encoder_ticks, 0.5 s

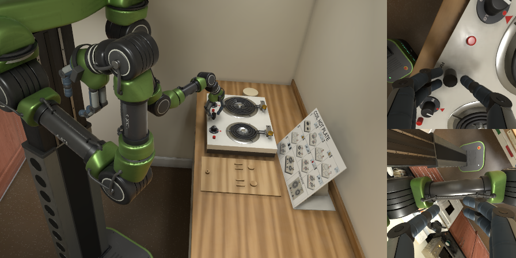R joints -1 61 118 -1 112 1, 303 -212 1598, -47 -1 -88, 88 0 -47, 40, tips 0 -29 145, 12 28 146, -12 28 146. L joints 80 14 79 19 -57 150, 206 747 968, 0 0 -100, 58 82 0, 30, tips 0 24 145, 12 -23 146, -12 -23 147. Torso joints 825. Base. Camera 849 -649 2049, -38 69 -62, 85 52 6
2035,2746,3396,2039,3327,2055,40,0,-29,145,12,28,146,-12,28,146,2958,2210,2943,2266,1401,3750,30,0,24,145,12,-23,146,-12,-23,147,825,0,0,2048

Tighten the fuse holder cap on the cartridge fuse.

2034,2746,3396,2039,3327,2055,40,0,-29,145,12,28,146,-12,28,146,2959,2211,2941,2267,1403,3747,21,0,19,145,12,-19,147,-12,-17,147,825,0,0,2048
